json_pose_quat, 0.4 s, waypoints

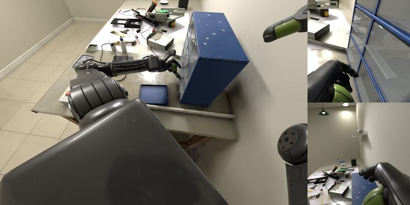R 293 92 1243, 1 81 -59, 87 29 41, 96, tips 15 -12 123, 21 106 124, 4 106 125, -13 107 122, -28 104 102. L 497 362 820, 52 -53 -67, -71 -71 1, 57, tips 15 3 124, 15 -94 126, 6 -44 74, -10 -40 66, -22 -39 59. Camera 63 58 1271, 31 42 -85, 80 -60 0
{"right": {"position": [0.293, 0.092, 1.243], "rotation": [0.225, -0.446, -0.771, -0.394], "gripper": 0.096, "thumb": [0.015, -0.012, 0.123], "index": [0.021, 0.106, 0.124], "middle": [0.004, 0.106, 0.125], "ring": [-0.013, 0.107, 0.122], "little": [-0.028, 0.104, 0.102]}, "left": {"position": [0.497, 0.362, 0.820], "rotation": [0.161, 0.844, -0.347, 0.375], "gripper": 0.057, "thumb": [0.015, 0.003, 0.124], "index": [0.015, -0.094, 0.126], "middle": [0.006, -0.044, 0.074], "ring": [-0.010, -0.040, 0.066], "little": [-0.022, -0.039, 0.059]}}

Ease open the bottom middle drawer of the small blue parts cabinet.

{"right": {"rotation": [0.225, -0.446, -0.771, -0.395]}, "left": {"position": [0.498, 0.359, 0.820], "rotation": [0.161, 0.844, -0.347, 0.376], "gripper": 0.049, "thumb": [0.015, -0.006, 0.124], "index": [0.015, -0.095, 0.126], "middle": [0.006, -0.043, 0.074], "little": [-0.021, -0.039, 0.060]}}
